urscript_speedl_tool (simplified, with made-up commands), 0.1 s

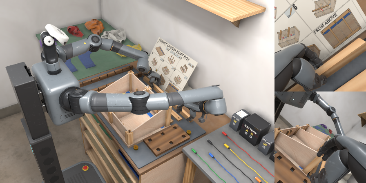R 248 955 1008, -20 95 24, -64 -31 70, 46, tips 17 16 123, 26 78 125, 6 78 125, -13 40 66. L 130 1163 1520, -4 100 -3, -84 -5 -53, 13, tips 16 -32 123, 25 -62 125, 6 -62 124, -13 -41 63. Base. Camera 1196, 0 62 78, 100 -1 0

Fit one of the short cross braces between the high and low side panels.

right: speedl(in_tool([0.000, 0.000, 0.000, 0.00, 0.00, 0.00]), a=5)
right: rq_move(134)
right: set_thumb([0.000, 0.000, 0.000])
right: set_index([0.000, 0.000, 0.000])
right: set_middle([0.000, 0.000, 0.000])
right: set_ring([0.000, 0.000, 0.000])
left: speedl(in_tool([-0.001, 0.001, -0.031, 0.00, 0.00, 0.00]), a=5)
left: rq_move(254)
left: set_thumb([0.000, 0.000, 0.000])
left: set_index([0.000, 0.000, 0.000])
left: set_middle([0.000, 0.000, 0.000])
left: set_ring([0.000, 0.000, -0.016])
set_base([0.000, 0.000, 0.00])
